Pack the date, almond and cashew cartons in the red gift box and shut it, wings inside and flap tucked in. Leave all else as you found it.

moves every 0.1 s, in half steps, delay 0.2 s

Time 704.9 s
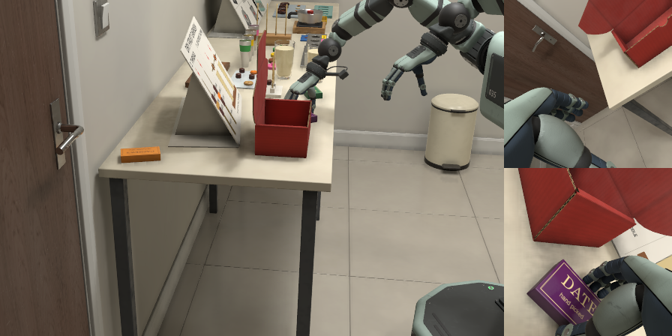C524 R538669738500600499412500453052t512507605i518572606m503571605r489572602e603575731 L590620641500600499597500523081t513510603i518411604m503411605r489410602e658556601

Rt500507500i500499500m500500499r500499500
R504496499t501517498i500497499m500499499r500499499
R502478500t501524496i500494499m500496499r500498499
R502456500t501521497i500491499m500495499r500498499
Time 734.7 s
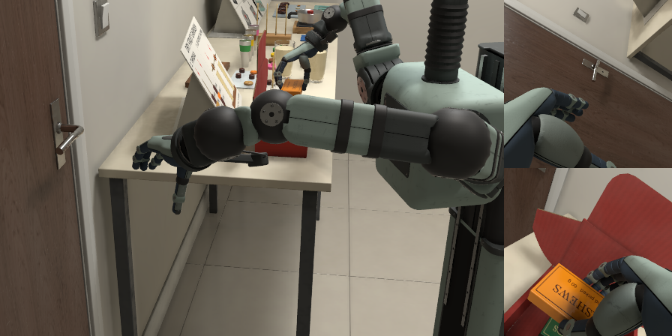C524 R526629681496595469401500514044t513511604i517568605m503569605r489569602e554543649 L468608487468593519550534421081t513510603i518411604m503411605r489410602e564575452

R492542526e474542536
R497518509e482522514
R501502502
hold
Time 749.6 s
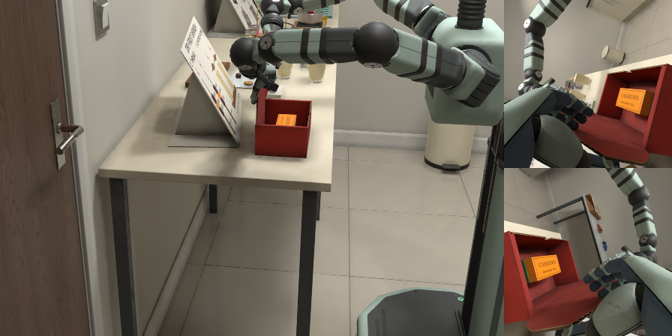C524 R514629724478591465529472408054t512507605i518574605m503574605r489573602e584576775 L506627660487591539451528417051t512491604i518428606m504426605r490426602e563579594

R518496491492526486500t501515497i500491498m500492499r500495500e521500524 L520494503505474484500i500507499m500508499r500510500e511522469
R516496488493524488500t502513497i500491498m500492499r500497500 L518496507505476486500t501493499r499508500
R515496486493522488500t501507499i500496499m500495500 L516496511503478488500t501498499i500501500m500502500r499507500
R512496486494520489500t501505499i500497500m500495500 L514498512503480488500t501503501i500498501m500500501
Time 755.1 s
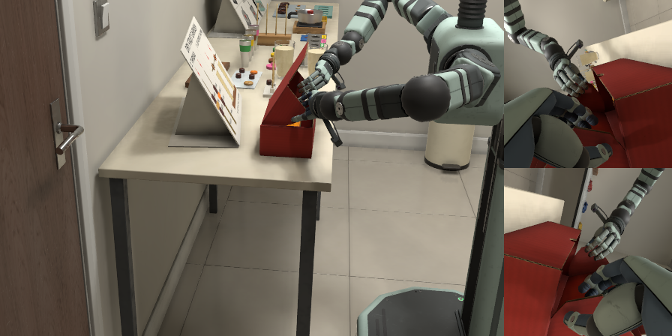C524 R536644712420552470518473405028t513518604i517559605m503559605r489560602e605583794 L530643666431554548457522413029t513482604i517441605m504441605r490434602e583597564

Lr500503500
Lt500497500r500503500
R504498499498498497500t500497500i500505500m500505500r500504500 L506492498502502496500t500502500i500496500m500496500r500498500e503502498
R510496497494496492500t500493500i500508500m500508501r500508500 L514480492502504489500t500506500i500492500m500492500r500494500e512500493
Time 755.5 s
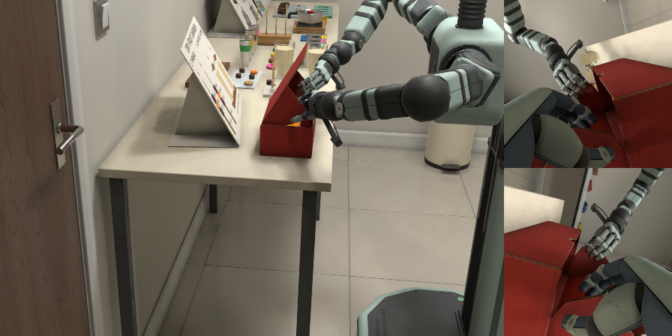C524 R536644712420552470518473405031t513517605i518560605m503560605r489561602e604583794 L530643666431554548457522413031t513484605i517440605m504440605r490436602e583597564

R517492499488496484500t500490500i500510500m500511501r500511500 L521466484501504479500t500510500i500489500m500489500r500490500e523494487
R526488501483494475500t500489500i500511500m500511500r500511500 L529454475503504470500t500512500i500489500m500489500r500489500
R527486502480494470500t500488500i500511500m500512500r500511500 L529448468505500464500t500512500i500489500m500489500r500489500
R525482503479494469500t500488500i500512500m500512500r500511500 L522450460505494464500t500512500i500489500m500489500r500489500
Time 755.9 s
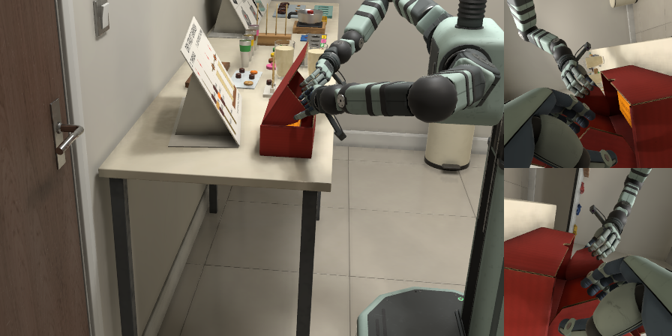C524 R538643712424555466518468407043t513512605i518567605m503567606r489568602e606583795 L532640664436559550457526414042t513488605i517433605m504433605r490431602e586597562

R525482506477496467500t500488500i500511500m500512500r500511500 L510456457505486466500r500493500
R524482509477498467500t500489498i500511498m500511499r500511500 L501458459504478469500r500497500
R521482514477500470500t500492498 L492462463504474472500
R518480517477502470500t500495499i500503499r500505500 L484464469503470475500
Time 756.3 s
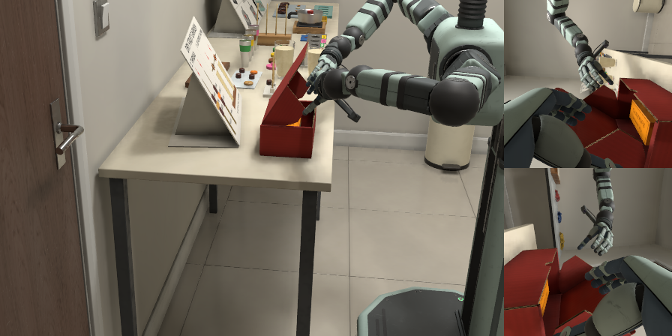C524 R544640713441565452511448415076t513496605i518584606m503584606r489584602e610584797 L537629655452573549472540413071t513503605i518419606m504419605r490418602e595597558

R516480518475504471500m500502500 L476464478503468478500
R514482522475506471500 L469464486500466480500
R511484524475508471500 L464462492501466482500
R507484525475510471500 L460460500501466482500
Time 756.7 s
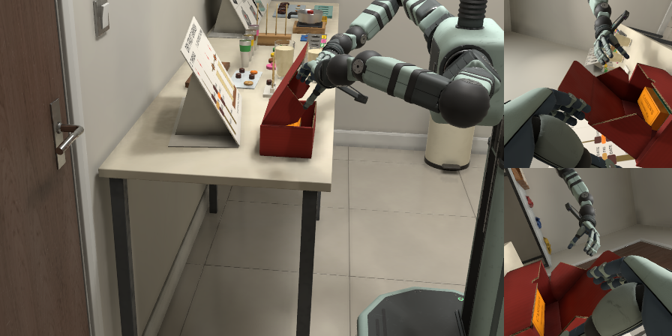C524 R548636715455567442496433426080t513489603i518588604m503590605r489590602e616587800 L532622649456580541499545411072t513503605i518419606m504419605r490418602e599597556

R504488525477512473500 L456460511499466483500
R501492524477512473500 L450460520498466481500
R500496523477512473500 L450458530498466481500
R497500522477512473500 L450456540499466483500
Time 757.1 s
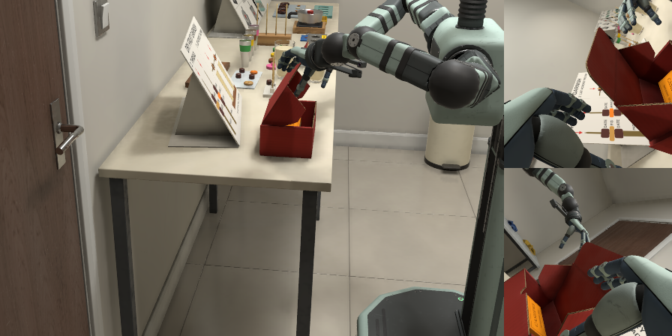C524 R549633720464565433475424440080t513489603i518589604m503590605r489591602e623593803 L523614650459586529528542414072t513503605i517419606m504419605r490418602e594589560

R495504519477512473500 L452458549499466483500e443432571
R491504514477512473500 L454462558498466481500e443432584
R487506513477512473500 L460468566498466481500e447432596
R483506511477512473500 L469472571497466482500e456436604
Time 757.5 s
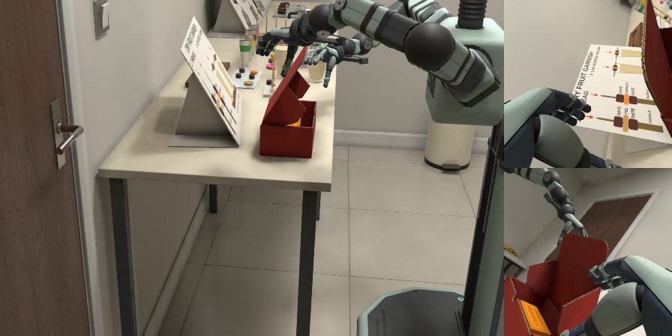C524 R548633724469560426457422455080t513489603i518589604m503590605r489591602e627597804 L514607657464591520551537422072t513503605i517419606m504419605r490418602e584574572

R478506507478512471500 L480478576497466482500
R473506501478512471500 L491486577498466484500
R469506496478512471500 L502492579498464484500
R467506493478512471500 L509496578498464484500
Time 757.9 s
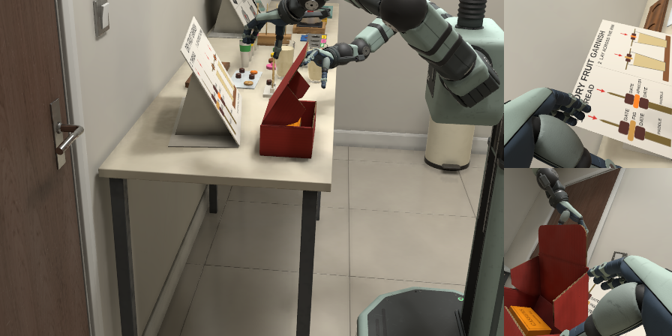C524 R544635726475551418436428475080t513489603i518589604m503590605r489591602e624599804 L506601674475596509575525439072t513503605i517418606m504418605r490418602e575561593

R464506490478514471500 L516498571499468486500
R466510485478514471500 L517500555499476488500
R471510482481510475500 L514500535500484493500
R478508481484508479500
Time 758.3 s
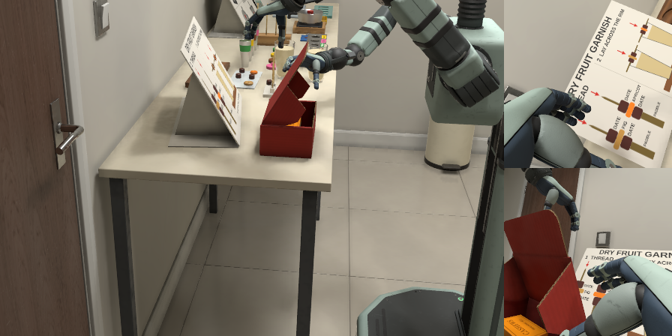C524 R536636725477542412420441493080t513489603i518589604m503590605r489591602e616598802 L508600689484599502590515459072t513503605i517419606m504418605r490418602e573553618

R486504485490506487500 L503500498
hold
hold
hold
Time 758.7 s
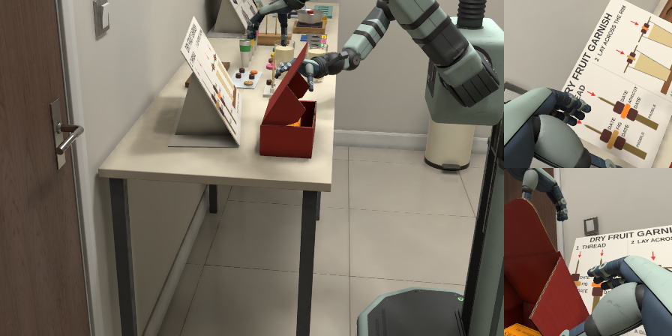C524 R531638722477536409413451503080t513489603i518589604m503590605r489591602e609599800 L509600692486599501592513464072t513503605i517419606m504418605r490418602e573552625

hold
R501502484 L512504496
R498506471501502502500 L522510493
R496506462501502504500 L534514489
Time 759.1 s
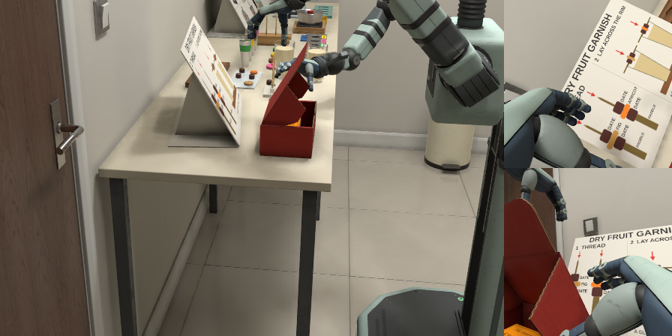C524 R532638722477536409413451503080t513489603i518589604m503590605r489591602e609599800 L510600692486599501592513463072t513503605i517418606m504418605r490418602e573552625

R496506462 L542518488
R495506464 L538516491e497504482
R497504470 L529514495
R498502481 L515508496
